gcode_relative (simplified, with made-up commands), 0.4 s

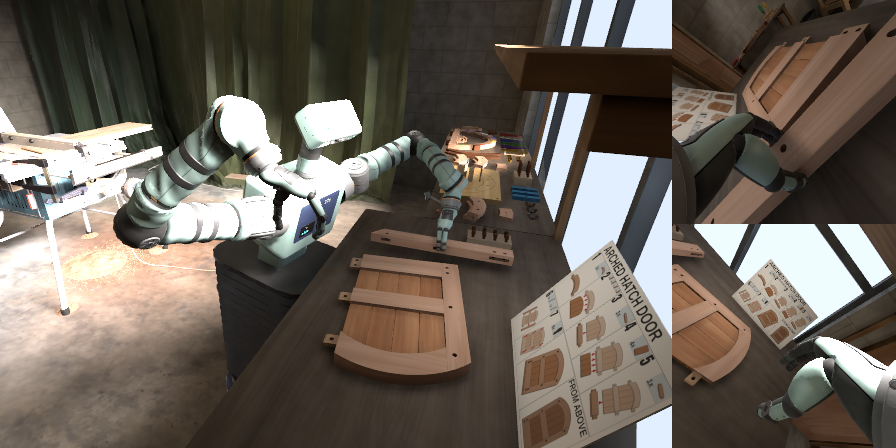R 402 -384 347, 0 0 -100, 96 29 0, 59, tips 12 3 104, 18 75 105, 3 75 105. L 453 249 56, 1 1 -100, -31 95 0, 41, tips 12 -11 105, 17 -64 105, 4 -65 105. Base. Camera 802 -842 641, -52 74 -43, 82 58 1

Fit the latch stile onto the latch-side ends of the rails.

T1 G91 G1 X0.0 Y0.3 Z0.1 A0.0 B0.0 C0.0 S58.2
T2 G91 G1 X6.2 Y-68.6 Z47.7 A0.0 B0.2 C8.4 S26.5
